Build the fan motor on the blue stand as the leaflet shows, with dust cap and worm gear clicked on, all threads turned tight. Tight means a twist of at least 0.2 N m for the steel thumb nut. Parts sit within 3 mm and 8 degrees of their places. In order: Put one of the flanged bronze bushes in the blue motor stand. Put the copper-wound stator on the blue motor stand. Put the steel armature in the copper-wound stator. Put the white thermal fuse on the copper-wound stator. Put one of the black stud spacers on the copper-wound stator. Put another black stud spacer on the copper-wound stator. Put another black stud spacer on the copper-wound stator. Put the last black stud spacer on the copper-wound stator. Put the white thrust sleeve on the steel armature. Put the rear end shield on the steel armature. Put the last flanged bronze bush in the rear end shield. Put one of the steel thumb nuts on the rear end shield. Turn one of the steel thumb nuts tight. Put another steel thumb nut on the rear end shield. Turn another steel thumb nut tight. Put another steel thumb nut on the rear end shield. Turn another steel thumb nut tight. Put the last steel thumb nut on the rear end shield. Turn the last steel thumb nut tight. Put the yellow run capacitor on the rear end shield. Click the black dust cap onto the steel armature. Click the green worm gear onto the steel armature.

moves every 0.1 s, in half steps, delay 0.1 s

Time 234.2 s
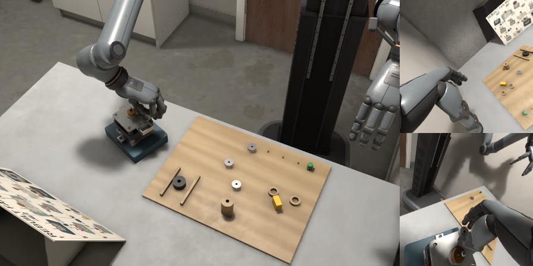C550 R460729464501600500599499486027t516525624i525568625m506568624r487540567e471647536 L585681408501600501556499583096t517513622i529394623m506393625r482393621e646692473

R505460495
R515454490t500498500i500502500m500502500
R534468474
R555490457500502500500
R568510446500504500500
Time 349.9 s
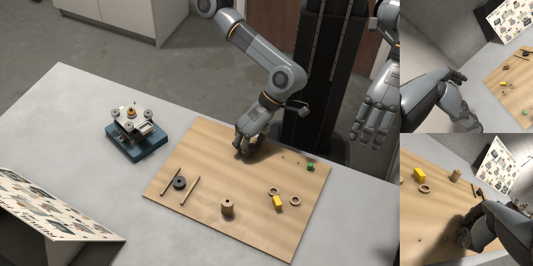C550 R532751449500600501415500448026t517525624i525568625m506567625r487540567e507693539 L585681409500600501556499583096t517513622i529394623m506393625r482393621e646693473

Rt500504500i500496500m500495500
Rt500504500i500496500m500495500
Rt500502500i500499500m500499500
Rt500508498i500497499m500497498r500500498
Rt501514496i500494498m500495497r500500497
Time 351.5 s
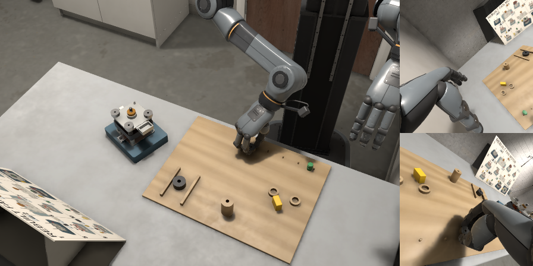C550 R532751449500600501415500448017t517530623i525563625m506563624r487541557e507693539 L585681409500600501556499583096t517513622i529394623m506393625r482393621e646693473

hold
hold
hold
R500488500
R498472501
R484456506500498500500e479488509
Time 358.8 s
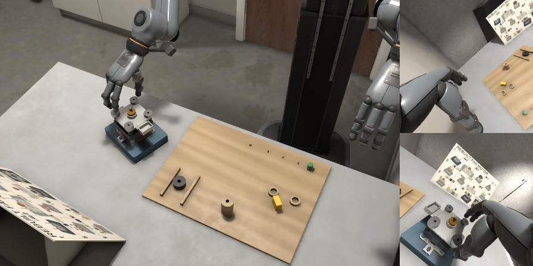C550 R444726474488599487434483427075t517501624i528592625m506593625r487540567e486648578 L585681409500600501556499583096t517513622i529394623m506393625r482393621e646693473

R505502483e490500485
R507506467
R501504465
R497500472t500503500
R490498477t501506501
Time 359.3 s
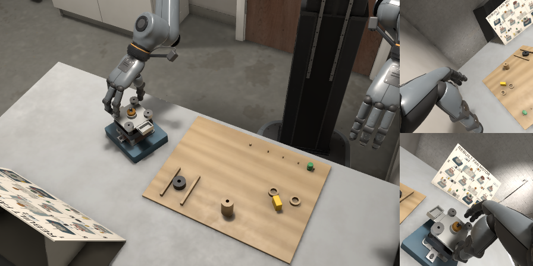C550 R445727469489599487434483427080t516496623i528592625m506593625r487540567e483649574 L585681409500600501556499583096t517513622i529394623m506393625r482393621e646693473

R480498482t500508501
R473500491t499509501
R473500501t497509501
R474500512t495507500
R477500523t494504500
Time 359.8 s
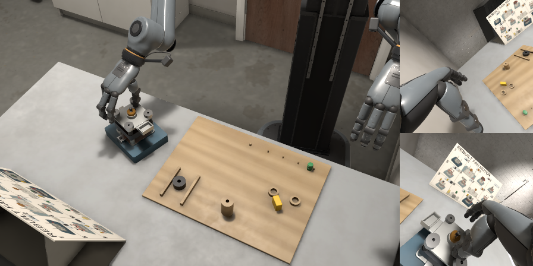C550 R441726464489599487433483427074t521502624i528592625m506593625r487540567e481650570 L586681408500600501556499583096t517513622i529394623m506393625r482393621e646693473

R488502530t494500499
R498502531t495497499 L499498502
R509502527t496493499
R520502520t497489500
R526502511t500487500
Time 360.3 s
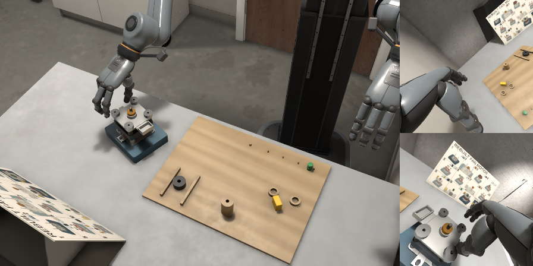C550 R438726469488598487434483427064t515512623i528592625m506593625r487540567e483648574 L585681408501600501556499583096t517513622i529394623m506393625r482393621e646692473

R529502501t503486499
R529502491t506488499
R524500480t508492500e494504490 L504500499
R514498473t508498500e490502483 L505502497
R499500473t505501501
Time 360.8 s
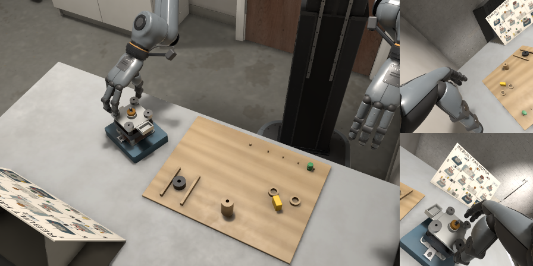C550 R445727470488599487434483427081t514495622i528592625m506593625r487540567e484649575 L585680409500600501556499583096t517513622i529394623m506393625r482393621e645693473

R489502480t503504501
R482500489t499505501 L498500501
R478498496t498507501 L498498501
R474498503t496507500
R476500512t494506500
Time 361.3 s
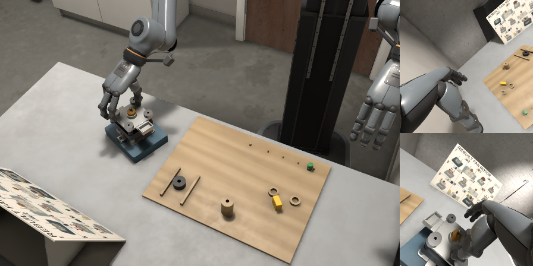C550 R442726464489599487434483427079t522497623i528592625m506593625r487540567e481650570 L586681408500600501556499583096t517513622i529394623m506393625r482393621e646692473

R477500523t492505500
R485500531t490501500 L495498503
R498502532t491497499 L497498505
R509502527t493493499
R519502522t496490499 L504500501
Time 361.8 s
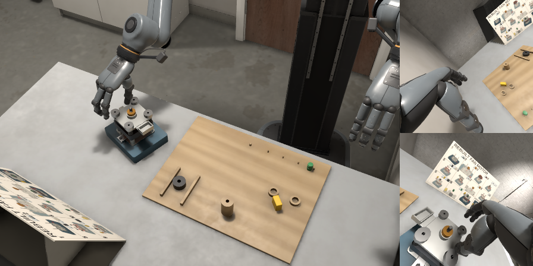C550 R438726469488598487433483427065t515511624i528592625m506593625r487540567e482648573 L585681408501600501556499583096t517513622i529394623m506393625r482393621e646692473

R527500509t500489499 L504500499
R529500499t503489499
R526500488t505492500 L504500499
R522502481t506496500
R511500474t506501501
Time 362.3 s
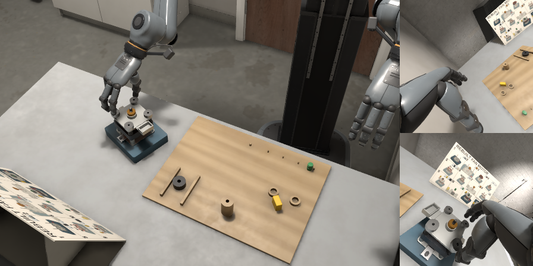C550 R443727471488599487434483427080t512496622i528592625m506593625r487540567e484649576 L585680409500600501556499583096t517513622i529394623m506393625r482393621e646692473

R501500473t505504501e487500480
R489500478t503505501
R481500487t502507501 L498500499
R476500496t500507501
R474498503t498506501 L498500501
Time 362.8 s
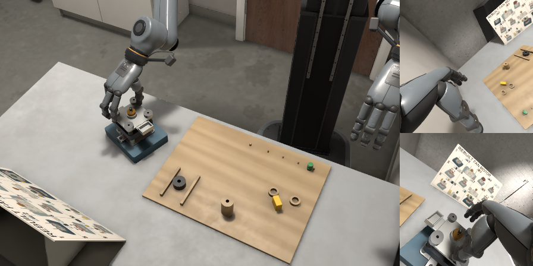C550 R444727465489599487434483427080t519496623i528592625m506593625r487540567e482650571 L586681408500600501556499583096t517513622i529394623m506393625r482393621e646692473

R476500512t495506501
R480500522t493505500
R488502530t492501499 L497498503
R498502531t493497499 L497498503
R509502527t494493499
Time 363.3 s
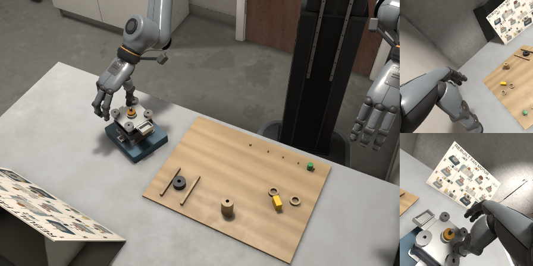C550 R438726467489598487433483427067t519509624i528592625m506593625r487540567e482648572 L585681408501600501556499583096t517513622i529394623m506393625r482393621e646692473

R521502522t495489499
R528502512t498487499 L504498501
R530502504t501486499
R525498507t505488499
R518496509t507493500 L505502497
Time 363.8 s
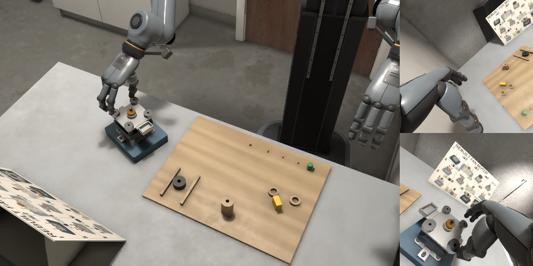C550 R442726472488598487434483427075t510501623i528592625m506593625r487540567e484648576 L585680409501600501556499583096t517513622i529394623m506393625r482393621e646692473

R509496506t505500500
R503498503t502505501 L500500500
hold
R499500504t500504501 L498500501
R499500502
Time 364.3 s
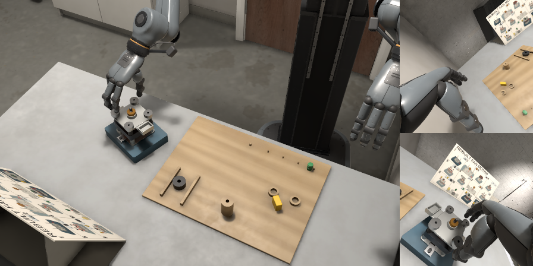C550 R444726473488599487434483427077t517499623i528592625m506593625r487540567e485648578 L586681408500600501556499583096t517513622i529394623m506393625r482393621e646692473

hold
hold
R502504484
R504506470
R502504468e484506473
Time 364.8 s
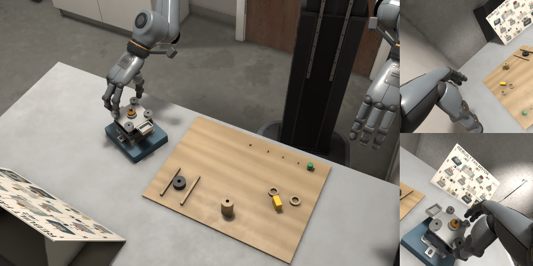C550 R445726471489599487434483427077t516499623i528592625m506593625r487540567e485649577 L585681409500600501556499583096t517513622i529394623m506393625r482393621e646692473

R498500470
R488500476t501506500
R480500482t501508501
R475498491t499509501
R472500503t498508501
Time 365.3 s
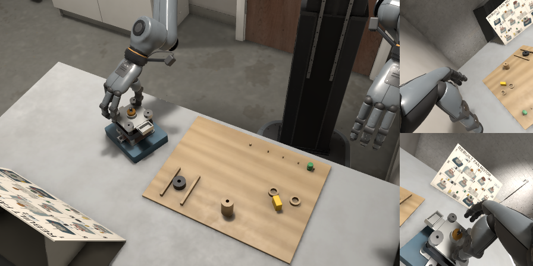C550 R443727465489599487434483427077t520499623i528592625m506593625r487540567e482650571 L586681409500600501556499583096t517513622i529394623m506393625r482393621e646692474

R474500512t496506500
R478500521t494502500
R488500528t494499499 L498498501
R498502531t494496499
R510502525t496492499
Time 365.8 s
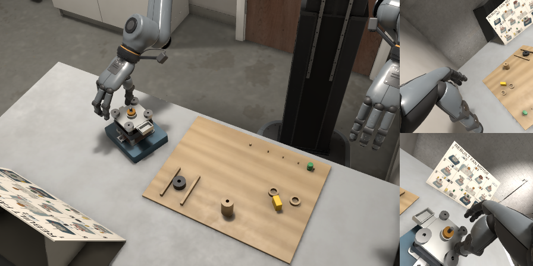C550 R438726468489598487434483427065t518511624i528592625m506593625r487540567e482648572 L585681408501600501556499583096t517513622i529394623m506393625r482393621e646692473

R520502520t497488499 L504500501
R526500511t500486499
R529500506t502484499
R527498507t505486500
R520498510t507492500 L502500499
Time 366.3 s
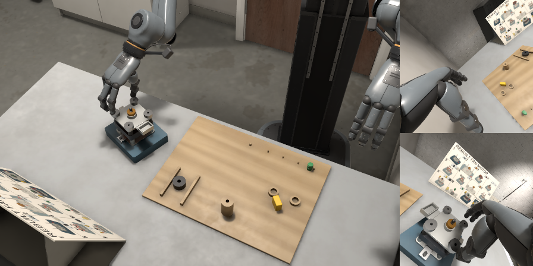C550 R443726472488599487434483427077t511499622i528592625m506593625r487540567e484648576 L585681409501600501556499583096t517513622i529394623m506393625r482393621e646692473

R509498506t504500501
Rt502505501
R499500502t500506501
R499500504t500505500
hold
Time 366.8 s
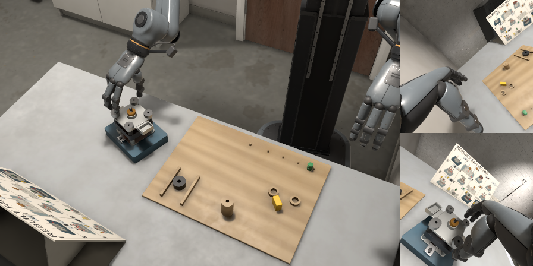C550 R444726473489599487434483427077t517499624i528592625m506593625r487540567e485648578 L585681409501600501556499583096t517513622i529394623m506393625r482393621e646692473

R501500498
R502502486
R501504473e485504477
R500502469
R499500471
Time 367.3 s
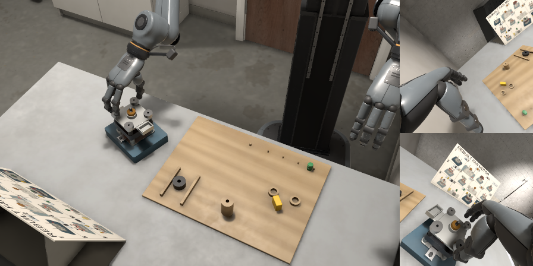C550 R445726470489599487434483427078t516497623i528592625m506593625r487540567e484649576 L586681409500600501556499583096t517513622i529394623m506393625r482393621e646692473

R501496473t501505501
R504492476t500504501i500496500m500498500
R503490488502500499500i499491500m500492500
R503488503505500495500i499487500m500488500
R506486518506500493500i499487500m500488500
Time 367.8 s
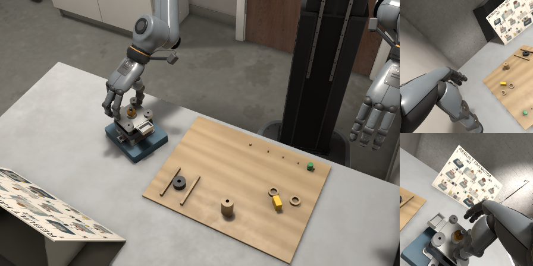C550 R446725465489599488434484427072t517500624i527588625m506590625r487540567e481649571 L585681408501600501556499583096t517513622i529394623m506393625r482393621e646692473

R506486522506500493500t500499500i499488500m500488500
R506490524508500494500i499490500m500488500
R506492522508500494500t500506500i500500499m500499499
R506496522508500494500t500501500i500499500m500498500
R508500523508500494500t500506500i500498501m500497500
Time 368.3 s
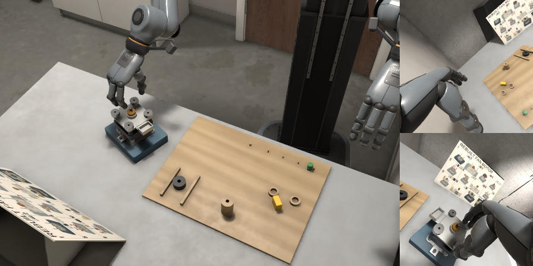C550 R447722471496600495433494426054t517503624i526572624m506574625r487540567e480639573 L585681408500600501556499583096t517513622i529394623m506393625r482393621e646692473

R508504525506500493500t500509500i500497501m500495500e498472501
R506510522506500493500t500511500i500497500
R505512514t500511500
R501512504t500513500
R500508500t500503500i500499500m500498500
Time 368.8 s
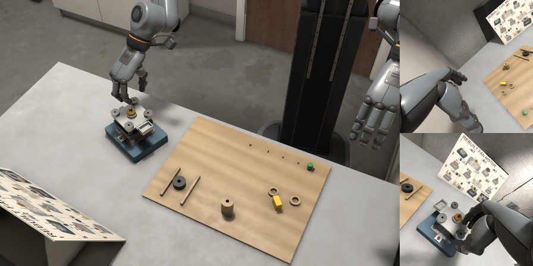C550 R449724476500600500433500426037t517515624i526569625m506569625r487540567e479634573 L585681409500600501556499583096t517513622i529394623m506393625r482393621e646692473

Rt501507499i500496499m500496499r500500498
Rt500505500i500501500m500501500r500500501
Rt500507499i500499500m500499500r500500501
R500500500t500502500i500502500m500502500r500500501
R498506499i500501500m500501500
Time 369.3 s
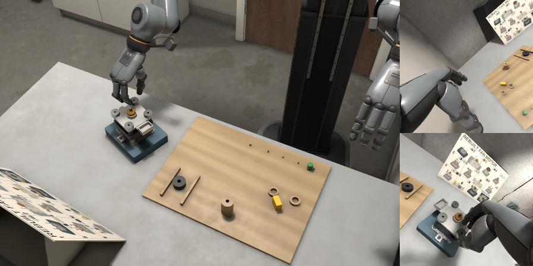C550 R449725476500600500433500426026t517525623i525568625m506568624r487540567e479634573 L586681409500600501556499583096t517513622i529394623m506393625r482393621e646692473

R498514499t500499500
R498518501
R498520501
R500514500
hold
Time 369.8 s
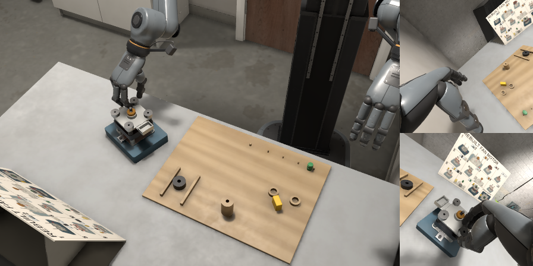C550 R448729476500600500433500426028t517525623i526569625m506569624r487540567e479637573 L585681408500600501556499583096t517513622i529394623m506393625r482393621e646692473

hold
Rt500503500i500498500m500498500
Rt500505500i500495500m500496500
Rm500495500
Rt500499500i500495500m500495500
Ri500496500m500495500
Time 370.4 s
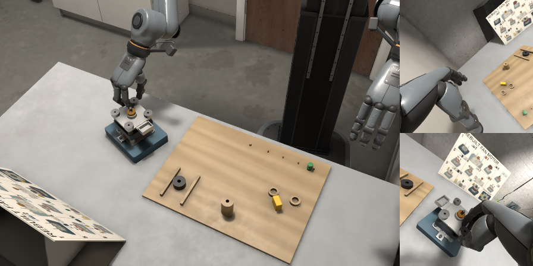C550 R449729476500600500433500426021t517527624i525564625m506564624r487540567e480638573 L586681409500600501556499583096t517513622i529394623m506393625r482393621e646692473

Rt500506498i500498499m500499499
Rt501514497i500495498m500497498r500500497
Rt501513497
Rr500500497
Rt501513497i499493498m500496499r500500497
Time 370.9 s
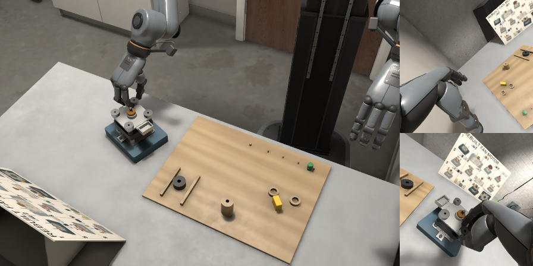C550 R449729476500600500433500426017t517529623i525563624m506561623r487540564e480638573 L586681409500600501556499583096t517513622i529394623m506393625r482393621e646692473

R498498499500506500500t502516496i499492498m500495498r500500497
R498498499500534500500t502518494i499491497m500494497r500500497
R498500499500564500500t502520494i499490497m500493497r500500497e508558492
R500500500499590502500t503523492i499488496m500493497
R500500500501606502500r500501497e506588456
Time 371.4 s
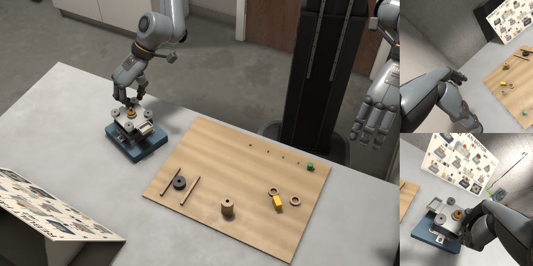C550 R449729476501600500413501451016t516529623i525563624m506560623r487540560e481644573 L586681409500600501556499583096t517513622i529394623m506393625r482393621e646692473

R500500500502610501500 L498500499
R500500500502606501500
R500498500502582501500r500501499e509564436
R502498501502554501500t502517495i499491497m500495498
R502498501500526500500t501506499i500497499m500498499
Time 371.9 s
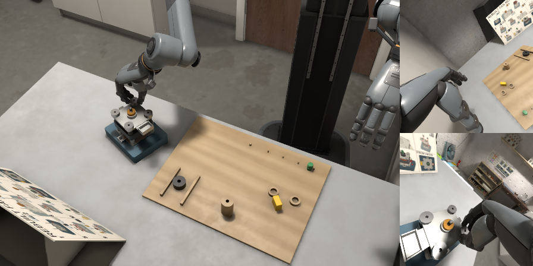C550 R449729476500600500407500536016t516530623i525563624m506561623r487542557e483667558 L585681408501600501556499583096t517513622i529394623m506393625r482393621e646693473

Rt500499500i500501500m500500499r500499501
Rt500498500i500501500m500501500
Rt500498500i500501500m500501500
R500500500t500498500i500502500m500502500
hold
hold
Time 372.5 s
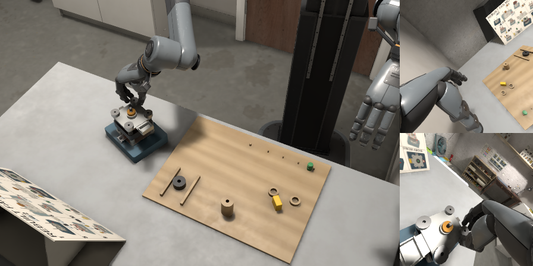C550 R449729476500600500410500543022t516527623i525566625m506564623r487541558e484669555 L585681408500600501556499583096t517513622i529394623m506393625r482393621e646693473

R500500500500494500500m500502501r500499504
R500498500500468500500t501500500m500503501r500499506
R500496500500436500500r500499506
R498496501500410500500i500501500r500500505e486420569
R499498502500394500500m500501500
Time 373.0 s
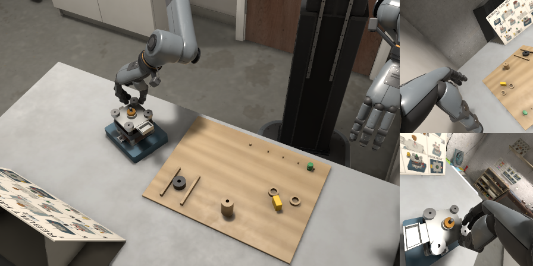C550 R448729476500600501401500512024t517526623i525567625m506567624r487540564e483664560 L585681408500600501556499583096t517513622i529394623m506393625r482393621e646693473

R500498500498390499500e492402560
R500500500498394499500t499500500i500497500m500498500r500500501
R501500498498416499500i500495500m500496500
R501502498498446499500i500495500m500496500
R501502498500474500500i500495500m500496500
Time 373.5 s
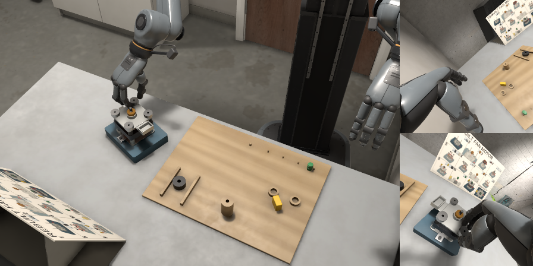C550 R449729476500600500428500431023t516525623i525564625m506565624r487540566e480641573 L585681409500600501556499583096t517513622i529394623m506393625r482393621e646693473

R498500499500492500500t501503500i500499500m500500499
Rt501512497i500496498m500497498r500501498
R499500502t502519495i499493497m500494497r500500497
Rt501515496i500494498m500496499r500500497
Rt502515496i499493498m500495499r500500497
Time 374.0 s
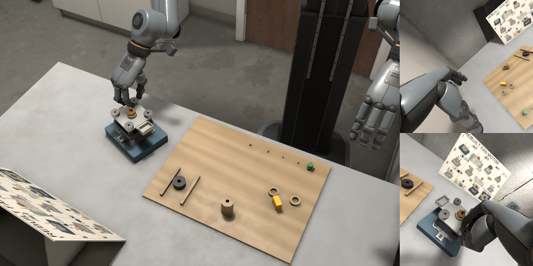C550 R449729476500600500433500426017t517528623i525562624m506562623r487540564e480638573 L585681409500600501556499583096t517513622i529394623m506393625r482393621e646693473

R498500499500506500500t502519495i499491497m500493498r500500497
R498500499500534500500t502521494i499490497m500492497r500500497e504526499
R498500499500566500500t502522492i499489496r500500497
R498500499500590500500
R498500501500604500500m500492496r500501497e506588454
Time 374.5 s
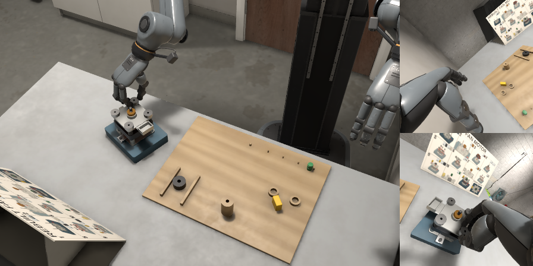C550 R449729476500600500412500452016t516528623i525561624m506561623r487540560e481645573 L586681409500600501556499583096t517513622i529394623m506393625r482393621e646692473

R499500502502610501500t503522493
R499500502502606501500
R502500501502582501500i499490497r500501499
R504500501502554501500t502517496i499493498m500494498e506538454
R503500503502526501500t501505499i500497499m500497499
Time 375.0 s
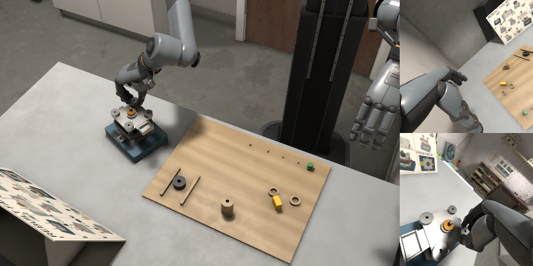C550 R448729476500600500407500537016t516529623i525562624m506562623r487542557e484667558 L585681408501600501556499583096t517513622i529394623m506393625r482393621e646692473

R501500502t500499500i500500499m500499500r500499501
R501500502500500500500t500498500i500501500m500501500
R502500501t500498500i500501500m500502500
Ri500501500
R500500500500494500500
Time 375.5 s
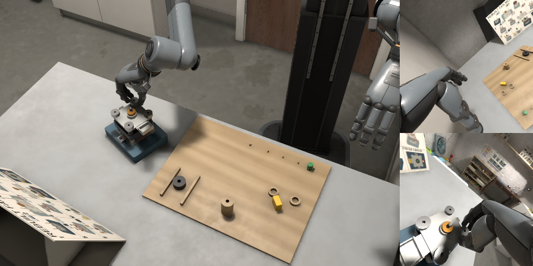C550 R449729476500600500410500543022t516526623i525564624m506564623r487541558e484669555 L585681409501600501556499583096t517513622i529394623m506393625r482393621e646692473

R500498500500466500500
R500496500500434500500
R498496501500410500500
R498498501499396498500e488408567
R500498500499390498500
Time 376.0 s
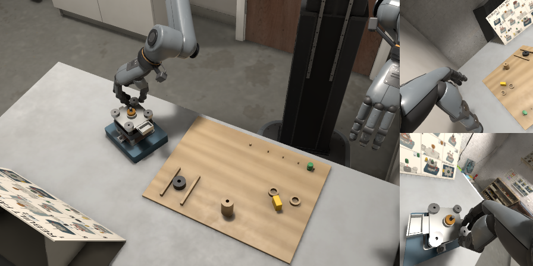C550 R448729476500600501400500502022t517525623i525565624m506564623r487541558e482660564 L585681408500600501556499583096t517513622i529394623m506393625r482393621e646693473

R501498496498392499500m500499501r500499509e491404541
R501500496498418499500i500497500m500497501
R501502496498448499500
R501502498498472499500t500501500i500501500m500501500
R500500500t501508499i500499500m500499499r500501500
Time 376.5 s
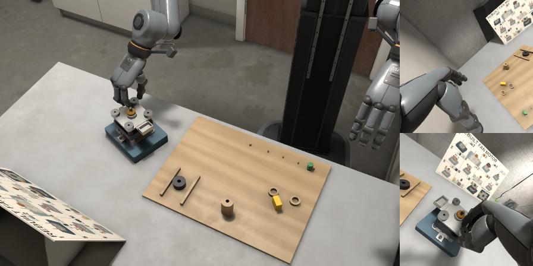C550 R449729476500600501431501427021t517525623i525563624m506562624r487540566e480639573 L585681408500600501556499583096t517513622i529394623m506393625r482393621e646693473

Rt501516496i500496498m500495497r500500497
Rt501511498i500497499m500496498
Rt501510497i500497499m500496498r500500497
Rt501512497i500496499m500495498r500500497
R498498499500506500500t502516495i500494498m500493497r500500497
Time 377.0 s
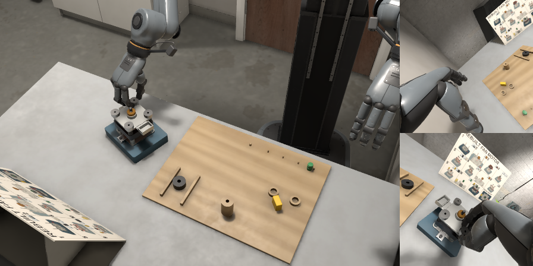C550 R449729476501600500433501426017t517528623i525562624m506562623r487540563e480639573 L585681409500600501556499583096t517513622i529394623m506393625r482393621e646693473

R498498499500534500500t502519494i499493498m500492497r500500497
R498500499499566502500t502521494i499492498m500491497r500500497e510558494
R498500499499592502500t502521493i499491497
R500500500502604501500t502523492i499490497m500490496r500501498
R500500500502610501500e507594434
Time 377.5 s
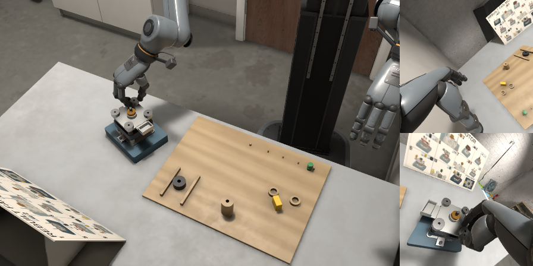C550 R449729476500600500405500470016t517529623i525562624m506561624r487540559e482650571 L586680409500600501556499583096t517513622i529394623m506393625r482393621e646693473

R500500500500608500500r500501499
R502500501500584500500
R502500501502554501500t503517495i499493498m500492497r500501499
R502500501502526501500t501506499i500497499m500497499r500501500
Rt500499500i500501500m500501500r500499500
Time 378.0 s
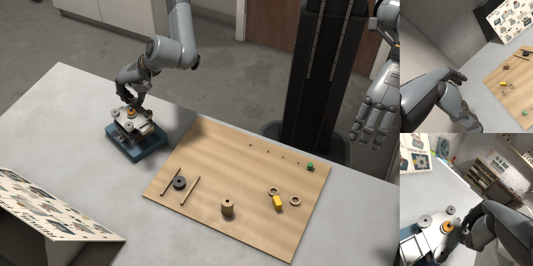C550 R448729476500600500409500542016t516530623i525562624m506561624r487542557e485670556 L585681408501600501556499583096t517513622i529394623m506393625r482393621e646693473

R502500501t500499500i500501500r500499501
Rt500498500i500501500m500501500
Rt500498500i500502500m500502500
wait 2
R500498500500496500500
R500498500500468500500e488468528
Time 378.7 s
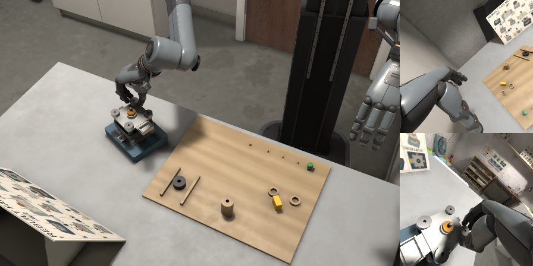C550 R449729476500600500410500543022t516526623i525566624m506565624r487541558e485670555 L585681409501600501556499583096t517513622i529394623m506393625r482393621e646693473

R498496499500434500500
R499496502500410500500i500499500
R499496502498396499500m500501500r500500501e490410570
R500498500498390499500t500501500
R501498498498394499500t501502500i500499500m500498500r500499509e492408539
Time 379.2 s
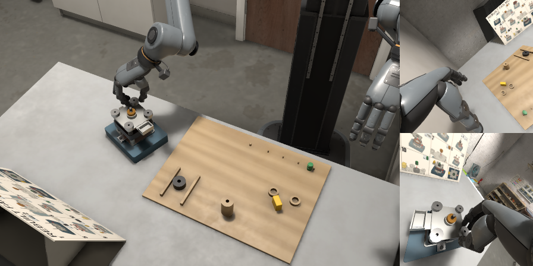C550 R448729476500600501402500482023t516526623i525565624m506565624r487541558e482655568 L585681409500600501556499583096t517513622i529394623m506393625r482393621e646693473

R501500498498416499500t501504500i500496500m500495500
R501500498498446499500t500499500
R498500499500474500500t500500501i500501500m500501500
Rt500510498i500498499m500498498r500500499
Rt502520495i499493498m500493497r500500497
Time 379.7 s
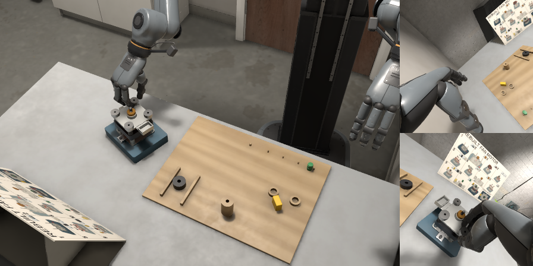C550 R449729476500600501432500426021t517525624i525563625m506562625r487540567e480639573 L585681409500600501556499583096t517513622i529394623m506393625r482393621e646693473

Rt502525492i499489497m500490496
Rr500500497
Rt503524492i499488496m500489496r500500497
R499500498500506500500r500500497
R498500499500534500500r500500497
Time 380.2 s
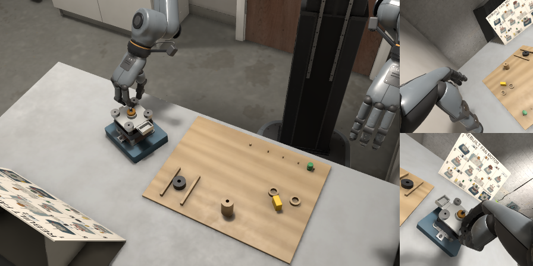C550 R449729476500600501432500426016t516529623i525562624m506561624r487540562e480639573 L585681409500600501556499583096t517513622i529394623m506393625r482393621e646693473

R498500499500566500500r500500497e510558494
R500500500500590500500t503522493i499490497m500492497
R500502500500604500500t503524492m500491496r500501498
R500502500500610500500t503525491i499489496r500501498e507594434
R502500501502606501500m500490495
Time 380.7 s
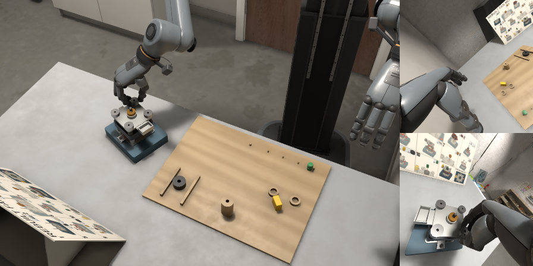C550 R449729476501600500402501480016t516529623i525562624m506561624r487541559e482655569 L585681409500600501556499583096t517513622i529394623m506393625r482393621e646693473

R502500501502582501500r500501499
R502500501502554501500t503518494i499491497m500492496
R502500501502526501500t501506499i500497499m500497499
Rt500499500i500501500m500500501r500499501
Rt500498500m500501500
